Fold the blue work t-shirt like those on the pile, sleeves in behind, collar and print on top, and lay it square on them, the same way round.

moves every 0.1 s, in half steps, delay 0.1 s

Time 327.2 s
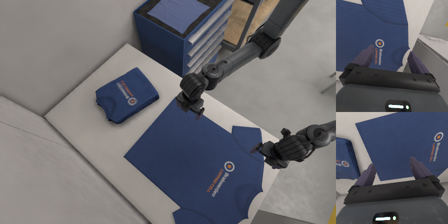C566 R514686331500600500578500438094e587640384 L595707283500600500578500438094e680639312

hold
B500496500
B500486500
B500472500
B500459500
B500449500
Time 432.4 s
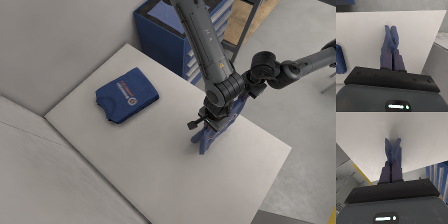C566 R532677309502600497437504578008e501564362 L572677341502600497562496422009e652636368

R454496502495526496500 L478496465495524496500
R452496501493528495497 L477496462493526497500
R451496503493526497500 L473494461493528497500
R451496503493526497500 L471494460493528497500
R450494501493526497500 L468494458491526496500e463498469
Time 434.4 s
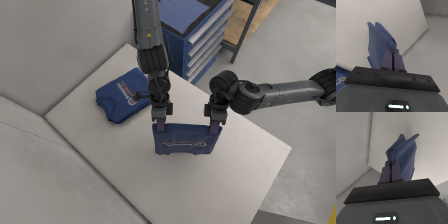C566 R483671306497591458507542590008e477566397 L534671302497591458493458410008e620628325

R461490490481512503500 L460490470482512501500
R462490493481512503500 L460490470482512501500
R463488491481510503500 L459490474483512504500
R462488488481510503500 L460490472483512504500
R463490489480510502500 L460488472481510503500
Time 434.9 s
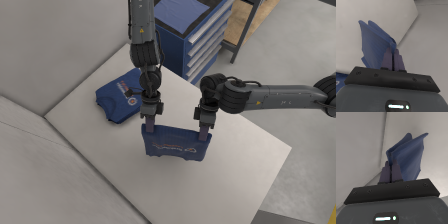C566 R473668303490582444514557581008e475568404 L523668295490582444485443419008e612617311

R463490489479510504500 L459488474479510504497
R463488489478510506500 L459488474480510507500
R463488489478508506500 L461488473481508505500
R464488487478508506500 L461488475479508504500
R462486486476508505500e501514507 L459486479478508506500
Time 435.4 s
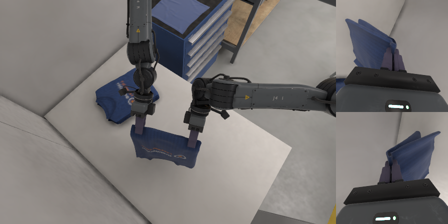C566 R464665300482571432518570569008e475572410 L514666288482571432482430431008e604604304

R464488487476506505500 L462486477477506508500
R466488488478504506500 L464488478480506507500
R468488489480504507500 L466488482480506507500
R469488485480504507500 L468488482480504507500
R473490487481504505500 L472490484482502506500
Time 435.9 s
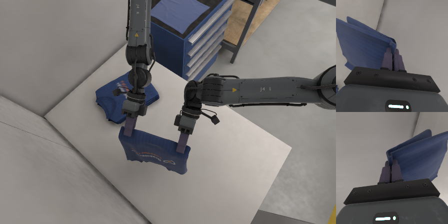C566 R454662297474555421517583553008e476576412 L503662282474555420483416448008e594595305

R476490490482502506500 L473492487485502505500
R478492491484502506500 L477492488485502505500
R482494492485500505500 L480492492487502505500
R486494492488500504500 L484492491488502504500
R485492494490502502500 L486492492490500502500
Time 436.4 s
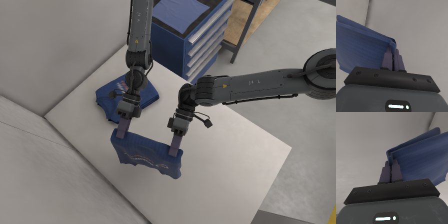C566 R447660294471540413513592538007e478582411 L496660278470540413487408462008e588592312

R487494495492500503500 L487494495492500503500
R491496496492500503500 L491498496494500504500
R495498496 L494498498495500502500
R497498497496500500500
L498498499
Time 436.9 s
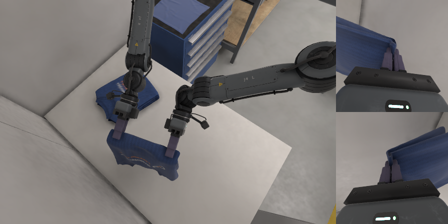C566 R445659292469535411511594533007e479584410 L493659276469534411488406468008e585592317

hold
hold
hold
R500500500
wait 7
R500498500
hold
L500498500
Re496498500 Le499502493
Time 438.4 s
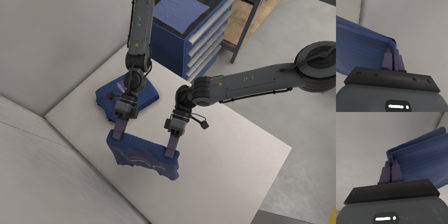C566 R445659292470534411511594532007e479585410 L493659276469534411488406468008e585592317

hold
Re495502507 Le502506490
Re494504508 Le503508488
Re494506508 Le504510486
Re494506508 Le504510486
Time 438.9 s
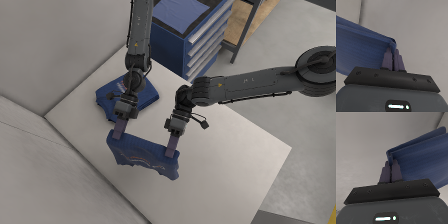C566 R445659292470534411511594532007e478585410 L493659276469534411488406468008e585593315

Re494508510 Le504512486
R498498499e493508512 Le504514484
Re493510512 Le505516483
Re493510512 Le505516483
R500498500e493510512 Le504518484
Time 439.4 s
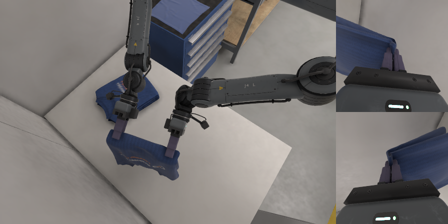C566 R445659292470534411511594532007e476588413 L493659276469534411488406468008e586596310

Re492512514 Le505520483
Re492514514 Le505524483
Re492516514 L500498500e505526483
Re494516515 Le504526484
Re494518515 Le506528485
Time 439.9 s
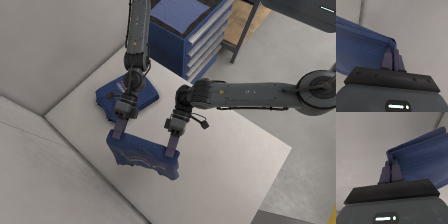C566 R445659293469534411511594532007e474591416 L493659276469534411488406468008e588603306

Re494518515 Le505530487
Re494520515 Le505532487
Re496520516 Le505532487
Re496520514 Le505530489
Re496520514 Le504530491
